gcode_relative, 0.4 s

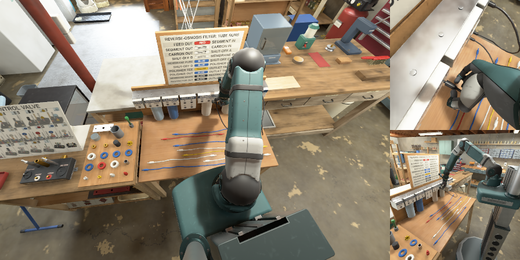R 618 -194 199, 42 48 -77, -15 -80 -58, 9, tips 14 29 106, 18 64 109, 7 44 64. Base. Head -18 58. Camera 5 152 980, 50 -16 -85, -31 -95 0

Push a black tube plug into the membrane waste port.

G91 G1 X-8.2 Y1.8 Z0.2 A1.0 B2.2 C1.6 S10.8
M100 (thumb) 2.1 2.3 0.5
M100 (index) 0.6 -1.4 -0.6
M100 (middle) 0.0 -0.5 5.8
M100 (base) -0.3 0.0 0.0
